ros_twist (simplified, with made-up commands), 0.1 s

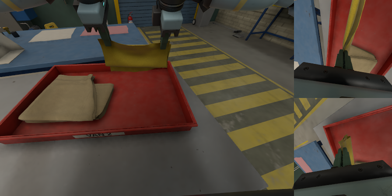R 626 -83 220, 35 0 -94, -94 -2 -35, 3. L 622 110 236, 36 0 -93, -93 0 -36, 2. Base. Head -3 48. Camera 231 -4 374, 67 -3 -74, -5 -100 0

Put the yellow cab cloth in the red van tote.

right_twist: {linear: {x: 0.076, y: -0.008, z: -0.005}, angular: {x: -0.01, y: -0.15, z: 0.00}}
right_gripper: {position: 0.004}
left_twist: {linear: {x: 0.080, y: -0.017, z: -0.005}, angular: {x: -0.01, y: -0.15, z: 0.01}}
left_gripper: {position: 0.003}
cmd_vel: {linear: {x: 0.000, y: 0.000}, angular: {z: 0.00}}
head: {pan: 0.00, tilt: 0.00}
